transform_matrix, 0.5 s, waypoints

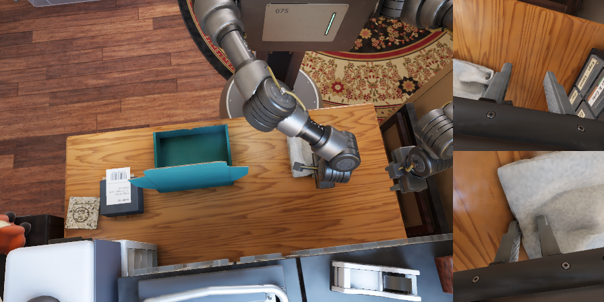R 495 84 17, -23 -3 -97, -96 -13 23, 25. L 555 261 182, 1 0 -100, 99 13 1, 46. Base. Camera 777 -174 1160, -29 -3 -96, -2 100 -3
right matrix: 0.137 -0.964 -0.228 0.495 -0.991 -0.133 -0.031 0.084 0.000 0.230 -0.973 0.017; gripper: 0.025
left matrix: -0.131 0.991 0.007 0.555 0.991 0.131 0.001 0.261 0.000 0.007 -1.000 0.182; gripper: 0.046
base: 0.000 0.000 0.000

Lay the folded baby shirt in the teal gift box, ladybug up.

right matrix: 0.131 -0.951 -0.279 0.489 -0.991 -0.125 -0.040 0.082 0.003 0.282 -0.959 0.015; gripper: 0.016
left matrix: -0.131 0.991 0.006 0.555 0.991 0.131 0.001 0.261 0.000 0.006 -1.000 0.182
